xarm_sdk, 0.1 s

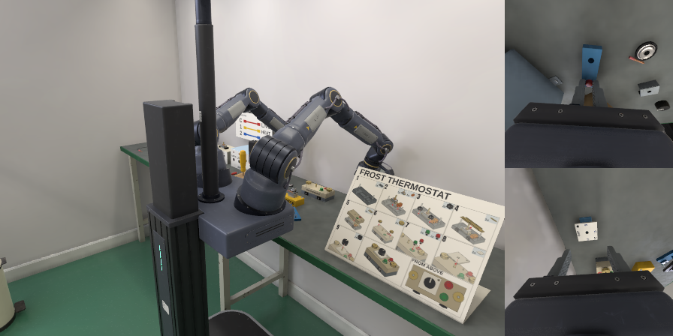R 619 -146 81, 1 34 -94, -100 2 0, 69. L 550 304 29, -29 18 -94, -51 -86 0, 13. Base. Camera -572 -877 612, 60 73 -31, 77 -64 0
right.set_servo_cartesian([618.9, -146.4, 81.1, -180.0, 19.9, -90.9])
right.set_gripper_position(531)
left.set_servo_cartesian([550.0, 304.2, 28.5, -179.7, 19.7, -30.7])
left.set_gripper_position(102)
base.move(0.0, 0.0, 0.0)

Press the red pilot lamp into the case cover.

right.set_servo_cartesian([619.0, -146.4, 81.1, -180.0, 19.9, -90.9])
left.set_servo_cartesian([550.1, 304.6, 28.3, -179.8, 19.9, -30.8])
left.set_gripper_position(60)
base.move(0.0, -0.2, 0.0)
